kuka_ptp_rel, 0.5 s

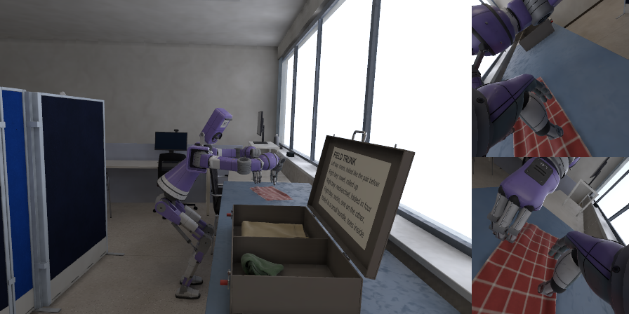R joints 120 25 -74 62 111 -79 -59, 611 -57 84, 0 1 -100, -6 100 1, 65, tips 15 7 124, 21 87 125, 4 87 125, -13 87 122. L joints 122 35 -82 107 97 -61 -13, 479 -17 84, 0 0 -100, -12 99 0, 65, tips 15 -7 124, 21 -87 125, 4 -87 125, -13 -87 122. Torso joints 290. Base. Camera 307 -2294 543, 1 99 -12, 100 -1 3

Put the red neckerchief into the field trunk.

R: PTP_REL {A1 0.02, A2 -1.05, A3 0.03, A4 -1.14, A5 0.13, A6 -0.92, A7 -1.48}
L: PTP_REL {A1 -0.19, A2 -0.77, A3 0.11, A4 -0.33, A5 0.56, A6 -0.46, A7 -1.38}
